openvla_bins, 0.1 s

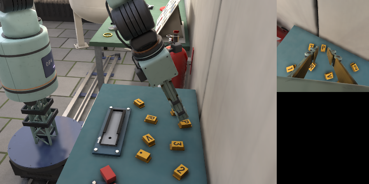R 131 56 799, 42 70 57, 21 54 -81, 41. Base. Camera 562, 0 -83 -55

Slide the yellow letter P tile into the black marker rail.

131 132 131 128 128 128 60 128 128 128
